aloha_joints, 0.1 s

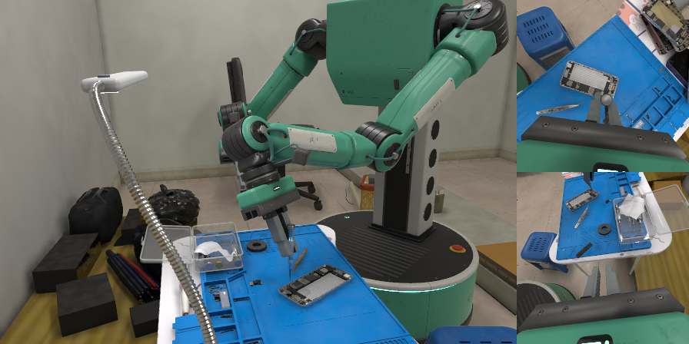R joints 19 37 -33 117 -126 65 -14, 538 -123 101, 37 59 -72, 84 -54 -1, 11. L joints 45 -17 -1 59 -39 -108 96, 711 162 81, -1 45 -89, 100 6 2, 9. Torso joints 387. Camera 1198 578 410, -68 -68 -28, -70 71 -3
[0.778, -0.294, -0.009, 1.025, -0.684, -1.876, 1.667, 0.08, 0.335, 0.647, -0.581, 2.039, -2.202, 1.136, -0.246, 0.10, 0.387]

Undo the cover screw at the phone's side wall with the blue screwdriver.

[0.665, -0.228, -0.142, 1.227, -0.571, -1.805, 1.304, 0.00, 0.333, 0.647, -0.582, 2.038, -2.203, 1.134, -0.247, 0.10, 0.388]
